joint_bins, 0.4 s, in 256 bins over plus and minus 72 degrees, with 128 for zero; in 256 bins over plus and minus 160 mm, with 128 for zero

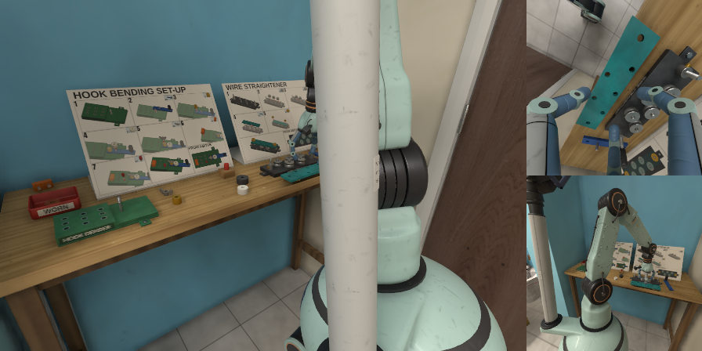R joints 48 6 122 12 39 -45, 258 -296 67, 7 -8 -99, 98 -19 8, 74, tips 0 -46 146, 39 22 146, -38 22 146. Torso joints 200. Base. Camera -162 439 364, 59 -70 -41, -76 -65 2

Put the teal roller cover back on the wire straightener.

127 135 123 126 133 131 141 128 128 128 128 128 128 128 128 128 128 128 128 128
